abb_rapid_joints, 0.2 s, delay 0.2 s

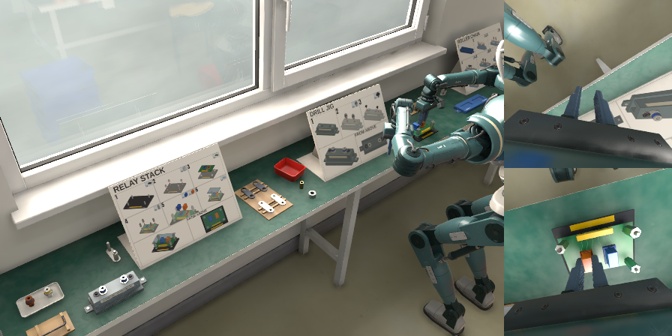R joints 83 28 -87 97 -97 90 -113, 460 -84 45, 1 1 -100, -3 100 1, 15. L joints 114 84 -103 134 99 -96 4, 304 320 130, 0 0 -100, 72 69 0, 24. Torso joints 273. Base. Camera -601 1675 1229, 64 -46 -61, -58 -81 0
T_ROB_R: MoveAbsJ [82.9,28.2,-87.1,97.2,-96.8,89.8,-112.7], vmax, fine, tool0;
T_ROB_R: g_MoveTo 14.8;
T_ROB_L: MoveAbsJ [114.1,84.4,-103.4,134.1,99.2,-95.9,3.6], vmax, fine, tool0;
T_ROB_L: g_MoveTo 23.8;
Set_torso [272.8];
Set_base [0.0,0.0,0.0];

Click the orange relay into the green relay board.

T_ROB_R: MoveAbsJ [83.1,28.0,-87.0,96.8,-96.4,90.4,-112.9], vmax, fine, tool0;
T_ROB_R: g_MoveTo 29.8;
T_ROB_L: MoveAbsJ [114.1,84.5,-103.5,134.1,99.1,-95.9,3.6], vmax, fine, tool0;
Set_base [0.0,-0.2,0.0];
